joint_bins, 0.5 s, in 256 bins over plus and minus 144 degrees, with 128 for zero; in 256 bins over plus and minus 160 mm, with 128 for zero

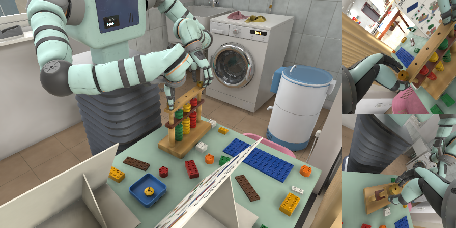R joints 58 36 -49 88 134 -110 -43, 418 -79 934, 1 0 -100, -69 72 0, 37, tips 13 14 105, 20 64 106, 5 64 105. L joints 34 36 -43 131 61 -123 102, 396 111 933, -1 -1 -100, -100 8 1, 37, tips 13 -14 104, 20 -64 106, 5 -64 105. Torso joints 293. Base. Camera 864 -548 1320, -58 60 -55, 74 68 -3

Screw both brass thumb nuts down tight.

135 123 121 119 140 110 115 118 128 128 128 128 128 128 128 128 128 118 103 137 122 119 96 148 118 128 128 128 128 128 128 128 128 128 128 128 128 128
